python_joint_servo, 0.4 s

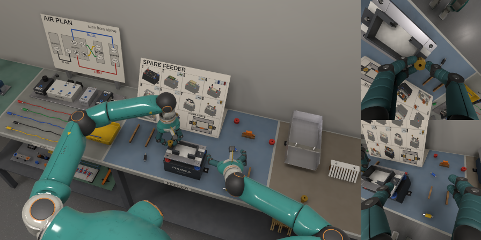R joints 85 87 -80 137 -144 47 -13, 489 -193 1042, 76 30 -57, 36 -93 0, 113, tips 0 -66 145, 12 64 147, -12 64 146. L joints 97 35 -69 79 -87 95 -169, 506 42 1009, -1 0 -100, -62 79 0, 14, tips 0 16 145, 12 -15 146, -12 -15 147. Torso joints 481. Base. Camera -178 -278 2054, 59 23 -77, 33 -94 -3
right.servo_j([1.480, 1.523, -1.399, 2.397, -2.517, 0.825, -0.232])
right.gripper.move(0.113)
right.move_thumb(0.000, -0.066, 0.145)
right.move_index(0.012, 0.064, 0.147)
right.move_middle(-0.012, 0.064, 0.146)
left.servo_j([1.694, 0.619, -1.209, 1.372, -1.517, 1.656, -2.941])
left.gripper.move(0.014)
left.move_thumb(0.000, 0.016, 0.145)
left.move_index(0.012, -0.015, 0.146)
left.move_middle(-0.012, -0.015, 0.147)
torso.move(0.481)
base.move(0.000, 0.000, 0.000)

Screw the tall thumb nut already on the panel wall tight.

right.servo_j([1.481, 1.524, -1.398, 2.398, -2.517, 0.825, -0.232])
right.move_index(0.012, 0.063, 0.147)
right.move_middle(-0.012, 0.065, 0.146)
left.servo_j([1.698, 0.617, -1.213, 1.370, -1.510, 1.658, -2.700])
left.gripper.move(0.018)
left.move_thumb(0.000, 0.019, 0.145)
left.move_index(0.012, -0.017, 0.146)
left.move_middle(-0.012, -0.017, 0.147)
